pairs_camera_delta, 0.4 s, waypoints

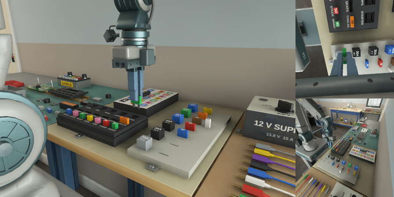R -29 -8 505, 1 96 28, 56 -24 79, 8. Base. Camera 275, 0 -96 -29

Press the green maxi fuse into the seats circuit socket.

position x=-64 y=-4 z=+74 rotation rx=+0.2 ry=-0.1 rz=+0.3 grip=-8 | base forward=+0 left=+0 turn_left=+0.0
